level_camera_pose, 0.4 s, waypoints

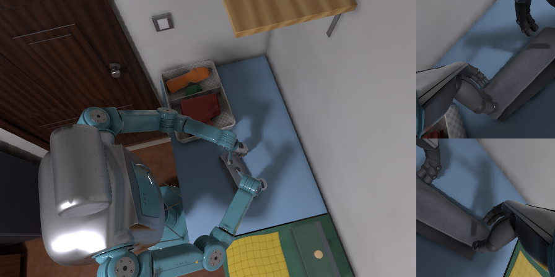R 114 1175 210, -33 94 -10, 89 34 29, 55, tips 15 12 124, 21 82 125, 4 82 125. L 41 1176 372, -33 94 -11, -89 -35 -29, 56, tips 15 -11 125, 21 -82 126, 4 -82 125. Base. Camera 2044, -7 93 37, 100 7 0
R528794303467594490589534529055t500500500i500500500m500500500 L510794343467594489411465471056t500500500i500500500m500500500 B500500500

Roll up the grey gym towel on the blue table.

R529802303465593489588537529056 L511803343465593488412463471056
